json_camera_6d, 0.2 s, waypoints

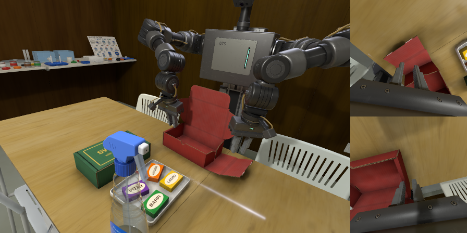R -10 33 828, 11 81 58, -75 -32 58, 18. L 224 116 637, -14 85 51, -99 -11 -9, 25. Base. Camera 457, 7 -91 -42
{"right": {"position": [-0.010, 0.033, 0.828], "rotation": [-0.654, 0.495, -0.572, -0.749, -0.317, 0.582], "gripper": 0.018}, "left": {"position": [0.224, 0.116, 0.637], "rotation": [0.021, 0.515, -0.857, -0.990, -0.111, -0.091], "gripper": 0.025}, "base": [0.000, 0.000, 0.000]}

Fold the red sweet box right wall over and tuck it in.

{"right": {"position": [-0.012, 0.043, 0.832], "rotation": [-0.656, 0.495, -0.569, -0.748, -0.325, 0.579], "gripper": 0.018}, "left": {"position": [0.253, 0.130, 0.614], "rotation": [-0.335, 0.532, -0.778, -0.941, -0.240, 0.240], "gripper": 0.025}, "base": [0.000, 0.000, -0.001]}
